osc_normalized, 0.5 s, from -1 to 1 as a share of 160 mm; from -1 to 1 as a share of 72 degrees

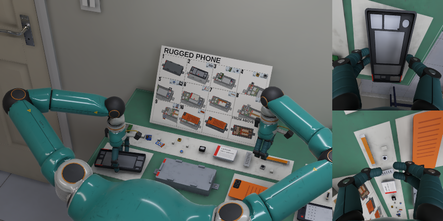R 533 -238 88, 0 0 -100, -98 19 0, 21, tips 0 -20 130, 12 18 131, -12 18 131. L 405 244 26, 1 0 -100, -99 -15 -1, 79, tips 0 50 146, 12 -46 147, -12 -46 147. Base. Camera -754 -376 1331, 72 27 -64, 34 -94 -2

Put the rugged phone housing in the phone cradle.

[0.000, 0.000, 0.000, 0.000, 0.000, 0.000, 0.66, 0.000, 0.000, 0.000, 0.000, 0.000, 0.000, 0.000, 0.000, 0.000, -0.003, -0.012, 0.103, 0.000, 0.000, 0.000, 0.02, 0.000, -0.071, -0.010, 0.000, 0.048, -0.009, 0.000, 0.048, -0.009, 0.000, 0.000, 0.000]
